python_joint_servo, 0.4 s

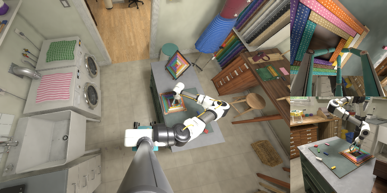R joints 69 66 -101 114 82 -83 -139, 349 -371 39, -37 -8 -93, -92 -14 37, 22, tips 0 -20 199, 12 9 199, -14 10 198. Torso joints 485. Base. Camera 32 -11 1164, 36 0 -93, -1 -100 -1
arm.servo_j([1.198, 1.150, -1.768, 1.987, 1.437, -1.452, -2.426])
arm.gripper.move(0.022)
arm.move_thumb(0.000, -0.020, 0.199)
arm.move_index(0.012, 0.009, 0.199)
arm.move_middle(-0.014, 0.010, 0.198)
torso.move(0.485)
base.move(0.000, 0.000, 0.000)

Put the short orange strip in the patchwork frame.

arm.servo_j([1.196, 1.151, -1.766, 1.983, 1.442, -1.447, -2.434])
arm.gripper.move(0.030)
arm.move_thumb(0.000, -0.025, 0.200)
arm.move_index(0.018, 0.011, 0.198)
arm.move_middle(-0.019, 0.012, 0.198)
